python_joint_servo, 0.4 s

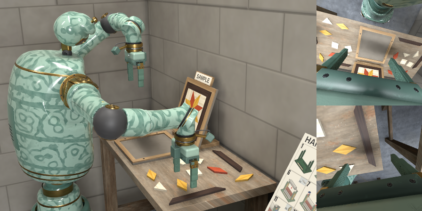R joints 84 94 -86 118 115 -95 52, 360 -459 888, -1 2 -100, 1 -100 -2, 110. L joints 136 4 -90 98 -88 106 -120, 344 -56 1129, 0 0 -100, 0 100 0, 110. Torso joints 274. Base. Camera -174 -1552 1512, 36 88 -30, 92 -39 -3
right.servo_j([1.468, 1.635, -1.494, 2.057, 2.010, -1.654, 0.912])
right.gripper.move(0.110)
left.servo_j([2.371, 0.068, -1.575, 1.717, -1.532, 1.843, -2.092])
left.gripper.move(0.110)
torso.move(0.274)
base.move(0.000, 0.000, 0.000)

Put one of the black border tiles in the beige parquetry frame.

right.servo_j([1.459, 1.609, -1.495, 2.061, 1.976, -1.648, 0.918])
left.servo_j([2.371, 0.068, -1.576, 1.716, -1.533, 1.843, -2.093])
